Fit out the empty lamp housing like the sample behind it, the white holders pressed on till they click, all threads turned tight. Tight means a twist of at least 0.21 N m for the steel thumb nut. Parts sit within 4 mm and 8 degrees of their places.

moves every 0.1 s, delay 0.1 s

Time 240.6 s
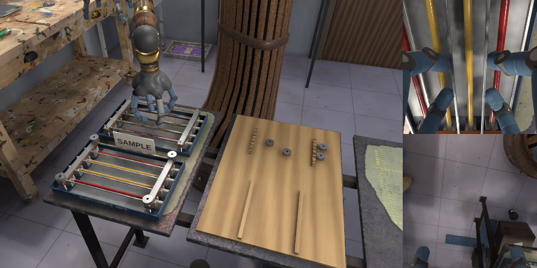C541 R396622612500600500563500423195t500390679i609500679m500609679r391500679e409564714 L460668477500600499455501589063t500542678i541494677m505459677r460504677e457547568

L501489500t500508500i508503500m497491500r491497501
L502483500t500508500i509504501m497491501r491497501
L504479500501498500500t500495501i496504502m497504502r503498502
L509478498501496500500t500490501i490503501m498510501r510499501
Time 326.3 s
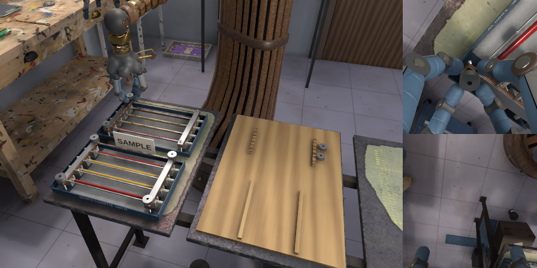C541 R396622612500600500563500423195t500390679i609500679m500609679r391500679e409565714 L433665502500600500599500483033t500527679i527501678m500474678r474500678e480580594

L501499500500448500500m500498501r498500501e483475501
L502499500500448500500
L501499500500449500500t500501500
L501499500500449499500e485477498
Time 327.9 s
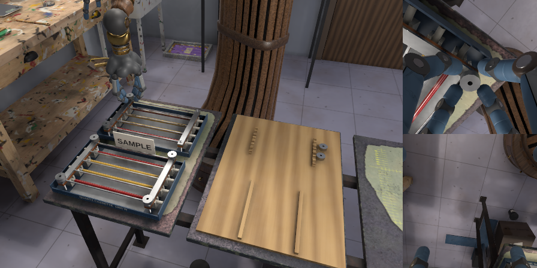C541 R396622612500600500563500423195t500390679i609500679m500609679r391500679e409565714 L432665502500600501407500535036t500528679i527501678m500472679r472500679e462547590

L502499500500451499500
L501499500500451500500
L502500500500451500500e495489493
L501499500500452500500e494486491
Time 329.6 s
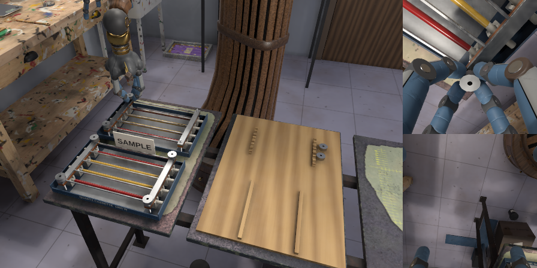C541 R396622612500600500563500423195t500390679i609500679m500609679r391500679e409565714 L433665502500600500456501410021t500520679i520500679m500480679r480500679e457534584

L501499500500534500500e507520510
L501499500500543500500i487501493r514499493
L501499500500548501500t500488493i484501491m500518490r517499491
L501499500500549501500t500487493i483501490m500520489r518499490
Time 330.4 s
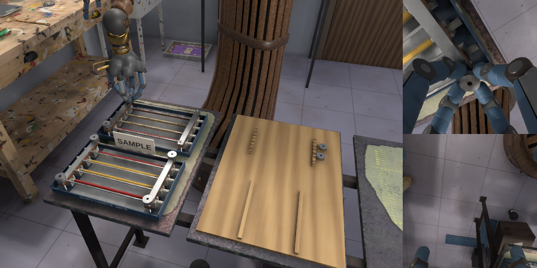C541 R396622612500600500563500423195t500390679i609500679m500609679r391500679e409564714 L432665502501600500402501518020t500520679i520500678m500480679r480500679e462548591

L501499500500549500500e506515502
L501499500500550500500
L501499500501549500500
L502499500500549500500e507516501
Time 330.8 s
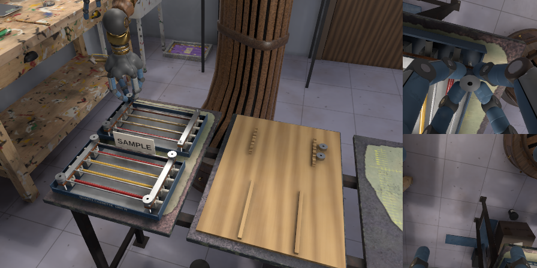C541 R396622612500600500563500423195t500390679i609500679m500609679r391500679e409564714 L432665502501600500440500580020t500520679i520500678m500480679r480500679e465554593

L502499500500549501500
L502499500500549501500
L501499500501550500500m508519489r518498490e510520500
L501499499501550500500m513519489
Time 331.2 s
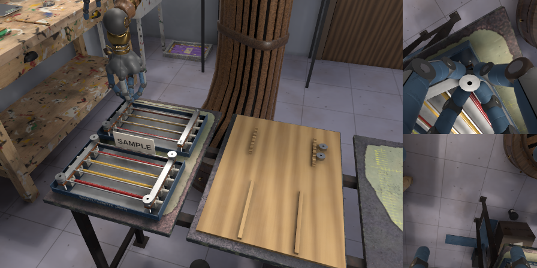C541 R396622612500600500563500423195t500390679i609500679m500609679r391500679e409564714 L433665502501600499510501599019t500520679i520499679m491481679r481500678e469562595

L501499499501550500500e510519499
L500499500500551501500i482499490m513518490r516501491
L500499500500552501500e513521498
L501499501500552500500
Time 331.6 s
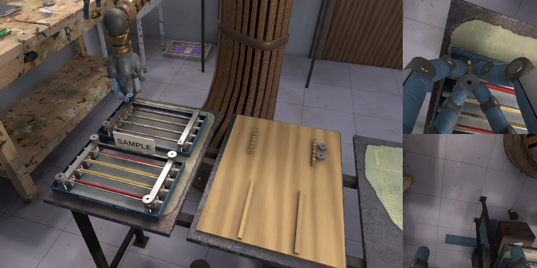C541 R396622612500600500563500423195t500390679i609500679m500609679r391500679e409565714 L433665502500600499577500564020t500520679i522502679m495481679r482499678e475571595

L501499501500551500500t499487493i481497490m513518490r515502492
L501499501501551500500e514522494
L501499501501552500500
L501499501500551500500t499489494i483497491m510517491r513503493e515522492
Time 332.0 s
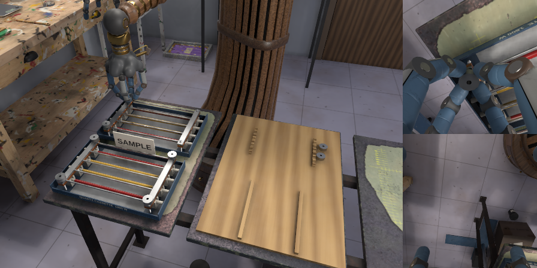C541 R396622612500600500563500423195t500390679i609500679m500609679r391500679e409564714 L432665502500600500600500492020t500520679i522501679m496480679r482499678e481582594

L502499501500545500500t500495498i493499497m504507497r505501498
L502499501501536500500t500501500i501500500m500499500r499500500
L502499501501522500500e506508495
Lt500501499i502500499m501498499r499500499
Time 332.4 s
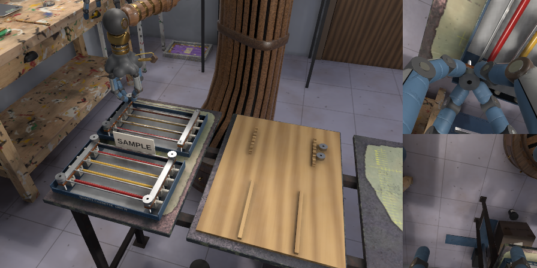C541 R396622612500600500563500423195t500390679i609500679m500609679r391500679e409564714 L432665502500600500576500436023t500522680i523501679m495479679r480499679e488591590

L502499500500491501500t500502499i502500499m501498499r499499499
L502499500500476501500t500504499i505500500m501495500r496499499
L502499500500462500500t500505500m502495500r494500499e485481506
L501499499500452500500t500503500i503499500m503496500r495501500
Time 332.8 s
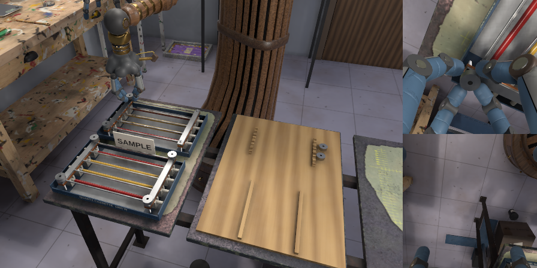C541 R396622612500600500563500423195t500390679i609500679m500609679r391500679e409564714 L433665502500600500588500453030t500525679i526501679m496475679r477499678e487590591

L501499499500448500500i501499500e480473506
L502499500500448499500i500499500m502499500r499501501
L501499500500448499500
L501499500499448500500e484476502
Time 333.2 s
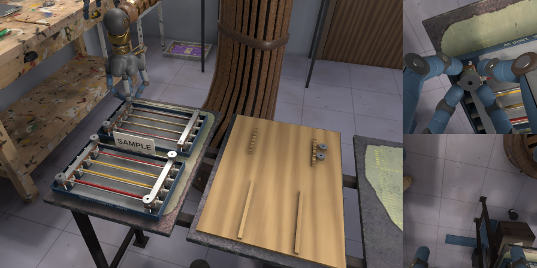C541 R396622612500600500563500423195t500390679i609500679m500609679r391500679e409564714 L433665502500600500596500529035t500527679i528500679m499473679r472500679e479579594

L502499500499449500500
L501499500500449500500
L501499500500449500500e485477497
L501499500500450500500
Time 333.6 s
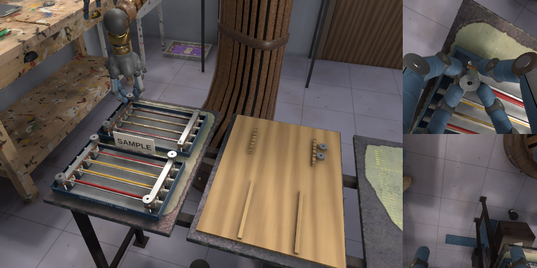C541 R396622612500600500563500423195t500390679i609500679m500609679r391500679e409564714 L433665502500600500548500588035t500527679i528500679m500473679r472500679e473569595

L502499500500451500500
L502499500500451500500e489481496
L501499500500451500500
L501499500500451500500
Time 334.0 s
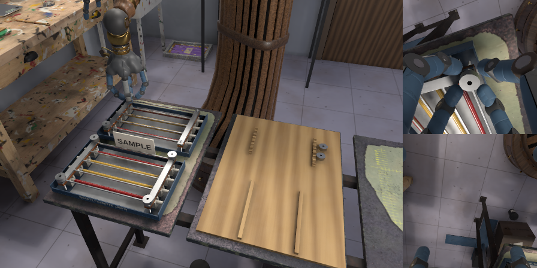C541 R396622612500600500563500423195t500390679i609500679m500609679r391500679e409564714 L433665502500600500475500597035t500527679i528500679m500473679r473500679e468560594

L501499500500451500500e491483494
L501498500500452500500
L501499500500452500500
L502500500500451499500e492485493
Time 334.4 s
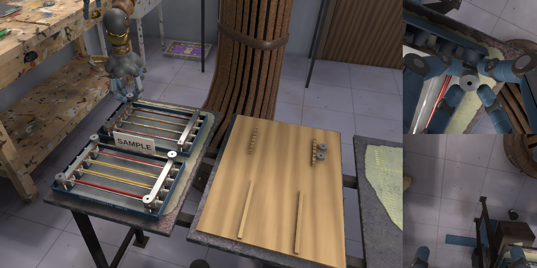C541 R396622612500600500563500423195t500390679i609500679m500609679r391500679e409564714 L432665502500600500416500554035t500527679i528500679m500473679r473500679e464552592

L501499500500451500500
L502499500500451500500
L502499500500451500500e494486493
L502499500500451500500
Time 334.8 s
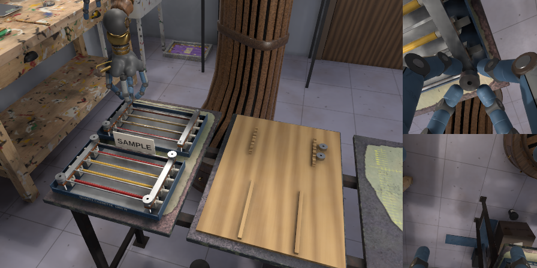C541 R396622612500600500563500423195t500390679i609500679m500609679r391500679e409565714 L433665502500600501402500483035t500527679i527500679m500473679r473500679e461546590

L501499500500451500500
L501499500500453500500t500497500i497500500m500503500r503500500e495489493
L501499499500459500500t500496500i495500500m500504500r505500500
L502499500500468499500t500496500m500505500r505500500
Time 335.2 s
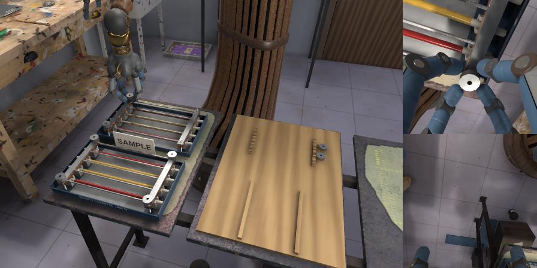C541 R396622612500600500563500423195t500390679i609500679m500609679r391500679e409565714 L432665502499600500437500422032t500525679i526500679m500474679r474500679e459540587

L501499500500483499500t500496500i495500500m500505500r505500500
Lt500496500i495500500m500505500r505500500
Lt500500499i499500499m500501499r502500499
Lt500496497i492500495m500508495r508500495
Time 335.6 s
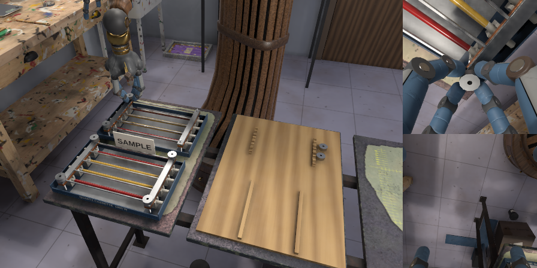C541 R396622612500600500563500423195t500390679i609500679m500609679r391500679e409565714 L432664502500600501456501410025t500522679i522500680m500478680r478500680e458538586

Lt500491495i486500492m500514492r514500492
Lt500488494i482499490m500517491r518500490
Lr517500491
Li484500491
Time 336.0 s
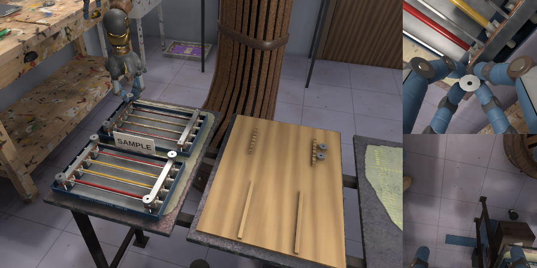C541 R396622612500600500563500423195t500390679i609500679m500609679r391500679e409565714 L433665502500600501456501410022t500521678i521500678m500479678r479500678e458538586

L501498500
hold
Lt500490495
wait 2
L501498500500513501500
L501498500500527501500e502504503
L501497500500539500500
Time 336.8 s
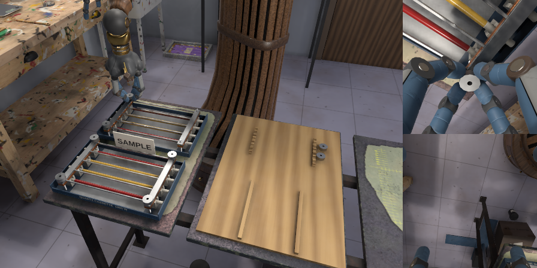C541 R396622612500600500563500423195t500390679i609500679m500609679r391500679e409565714 L433665502500600501449500414021t500520678i521499678m499479678r480501678e458539587

L501498500500546500500i484502492m502516492r517498491
L501498500500548500500e504511504
L501497500500549501500
L501498500500549501500
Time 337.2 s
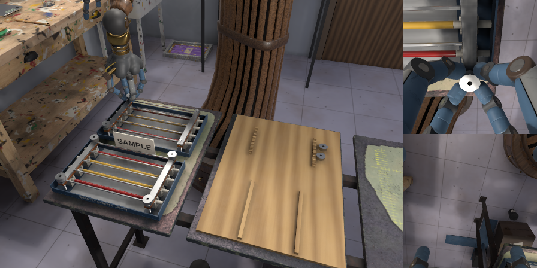C541 R396622612500600500563500423195t500390679i609500679m500609679r391500679e409565714 L432665502500600500407501463021t500520678i520499678m499479678r479501678e460543589

L501498500500549500500i484503491m503516491e505513503
L501498500500549500500
L501498500500549501500
L501498500500549501500e507516504
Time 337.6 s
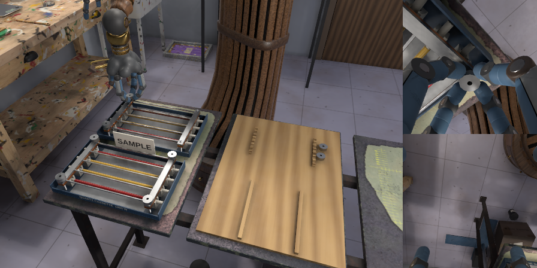C541 R396622612500600500563500423195t500390679i609500679m500609679r391500679e409564714 L432665502501600500407501536021t500520678i520499678m499479678r479501678e463549591

L501498500500549500500
L501498500500549500500e507515502
L501498500501550500500i484503491r517497491
L501498500501549500500
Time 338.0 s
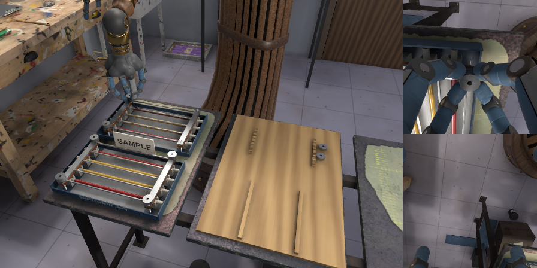C541 R396622612500600500563500423195t500390679i609500679m500609679r391500679e409564714 L432665502501600500455501589021t500520678i520499678m499479678r479501678e466556594

L501498500500549501500e509518502
L501497500500549501500
L501497500500550500500e510519500
L501498500500551500500
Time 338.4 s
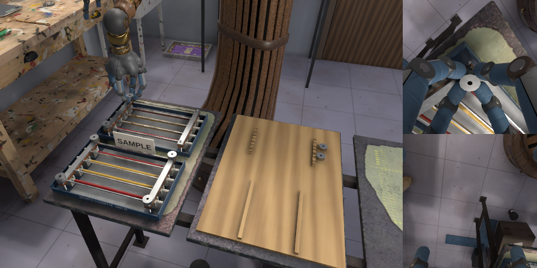C541 R396622612500600500563500423195t500390679i609500679m500609679r391500679e409564714 L432665502500600500528500596021t500520678i520500678m499479678r479500679e471564595

L501498500500551500500e511520498
L501497500501551500500
L501497500501551500500
L501498500500552501500e514522496
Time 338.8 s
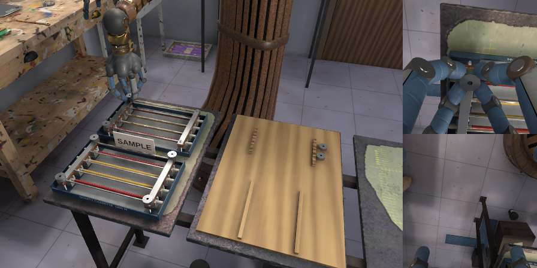C541 R396622612500600500563500423195t500390679i609500679m500609679r391500679e409564714 L432665502501600500587499549021t500521678i520500678m499480678r479500679e476574595

L501498500500552501500
L501497500500551501500e514522493
L501497500500549500500t500493497i490502495m502510495r511498494
L501498500500541500500t500498499i497500499m500502499r503499499
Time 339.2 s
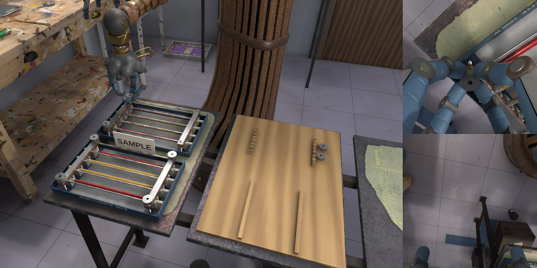C541 R396622612500600500563500423195t500390679i609500679m500609679r391500679e409564714 L432665502500600499596500473021t500521678i521500678m500480678r480500679e483584593

L502497500501530500500t500501500i501500500m500499500r499500500e508511493
L502498500501516501500t500501500m500499500r498500500
L501499500500502501500t500502499i502500499m500498499r498500499
L501499500500485500500t500502499i502500499m500497499r498500499
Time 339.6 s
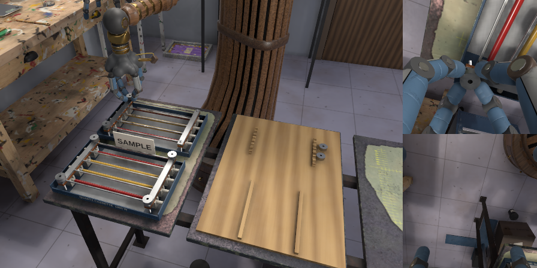C541 R396622612500600500563500423195t500390679i609500679m500609679r391500679e409564714 L432664502500600500574500432025t500523679i522500679m500478678r478501679e488590591

L502499500500470500500t500504500i504500500m500496500r496500500e487484504
L502500500500458500500t500503500
L501499500500452500500m500498501r497500501e482476506
L502499499500449500500t500501500i502500500m500498501r498500500
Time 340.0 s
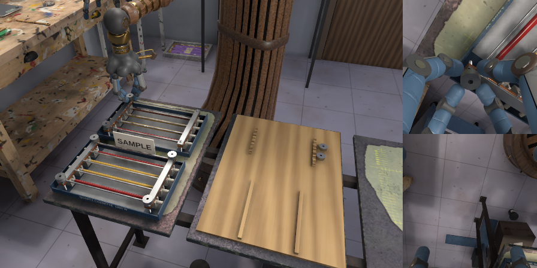C541 R396622612500600500563500423195t500390679i609500679m500609679r391500679e409564714 L432664502500600500594500467032t500527678i526500678m500475678r474501678e484585593

L502499500500448500500e482475503
L502499500500448500500
L501498500500449500500m500499500
L501499499500449499500e485477499
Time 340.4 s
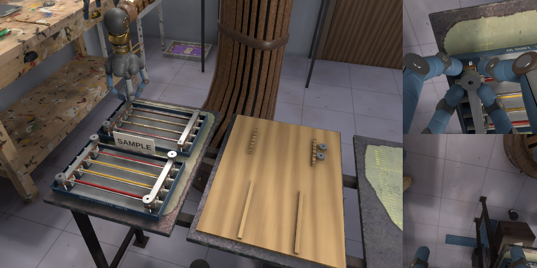C541 R396622612500600500563500423195t500390679i609500679m500609679r391500679e409564714 L432664502500600500586500551034t500527678i527500678m500473679r473501679e475572595

L501499500500449499500
L501499500500449500500e487477498
L502499500499450500500
L501499500500451500500
